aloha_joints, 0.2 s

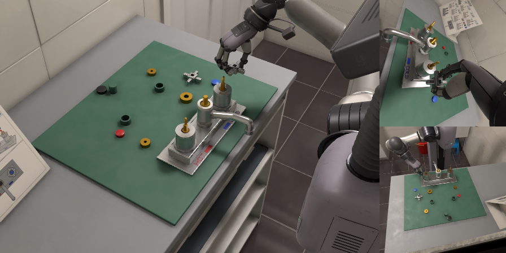R joints 152 103 60 114 -74 -88 -21, 375 -329 125, 0 0 -100, 76 65 0, 25, tips 12 19 104, 19 56 105, 5 57 105, -9 36 47. Torso joints 612. Camera 148 544 815, 26 -66 -71, -93 -37 1
[2.653, 1.797, 1.040, 1.994, -1.287, -1.544, -0.365, 0.30, 0.012, 0.019, 0.104, 0.019, 0.056, 0.105, 0.005, 0.057, 0.105, -0.009, 0.036, 0.047, 0.612]

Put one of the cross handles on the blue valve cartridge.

[2.671, 1.660, 1.030, 1.995, -1.192, -1.498, -0.310, 0.12, 0.013, 0.034, 0.101, 0.019, 0.049, 0.104, 0.005, 0.050, 0.103, -0.009, 0.036, 0.047, 0.612]
